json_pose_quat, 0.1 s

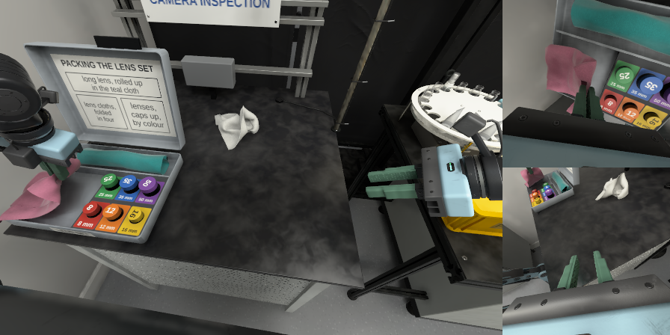R 464 -189 142, 24 75 -62, 95 -30 0, 28. L 420 454 118, -1 31 -95, 6 -95 -31, 3. Base. Head 8 50. Camera 205 11 463, 64 9 -77, 14 -99 0
{"right": {"position": [0.464, -0.189, 0.142], "rotation": [0.257, -0.726, -0.531, -0.352], "gripper": 0.028}, "left": {"position": [0.420, 0.454, 0.118], "rotation": [0.156, -0.987, -0.029, 0.000], "gripper": 0.003}, "base": [0.000, 0.000, 0.000], "head": [0.140, 0.872]}

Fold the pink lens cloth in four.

{"left": {"position": [0.422, 0.451, 0.119], "rotation": [0.156, -0.987, -0.024, 0.000], "gripper": 0.000}}
